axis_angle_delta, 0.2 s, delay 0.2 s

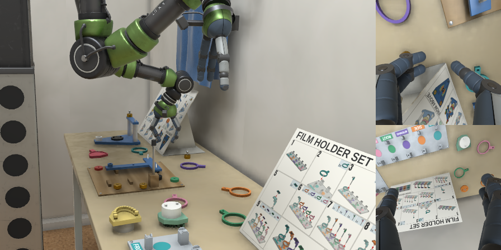R 301 -470 392, 0 1 -100, 14 99 1, 126, tips 0 -75 146, 12 74 147, -12 74 147. L 414 221 80, 4 -2 -100, -91 41 -4, 39, tips 0 29 145, 12 -28 146, -12 -28 147. Base. Camera -55 -1262 481, 34 91 -22, 94 -35 3

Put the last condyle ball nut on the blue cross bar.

right position: 0.0 0.0 0.0; thumb: 0.0 0.0 0.0; index: 0.0 0.0 0.0; middle: 0.0 0.0 0.0
left position: 0.0 0.0 0.0; rotation: 0.39 0.92 -0.01 0.1; gripper: 3.9; thumb: 0.0 0.0 0.0; index: 0.0 0.0 0.0; middle: 0.0 0.0 0.0
base: 0.5 -0.4 0.0
